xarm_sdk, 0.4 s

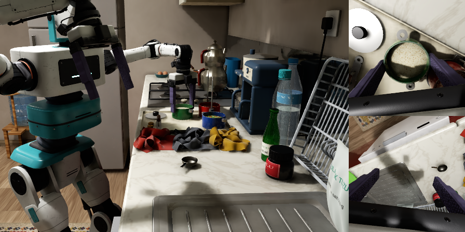R 508 -240 270, 38 0 -93, 0 100 0, 128. L 373 392 51, 0 0 -100, 37 93 0, 101. Base. Camera 1061 -867 446, -48 83 -29, 86 50 0
right.set_servo_cartesian([508.0, -240.5, 269.8, -179.9, 22.1, -179.8])
right.set_gripper_position(850)
left.set_servo_cartesian([373.1, 392.2, 51.0, -179.9, -0.1, 158.5])
left.set_gripper_position(668)
base.move(0.0, 0.0, 0.0)

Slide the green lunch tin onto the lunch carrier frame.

left.set_servo_cartesian([372.9, 392.2, 65.9, -179.9, 0.0, 158.5])
left.set_gripper_position(602)
base.move(-0.1, 0.0, 0.0)
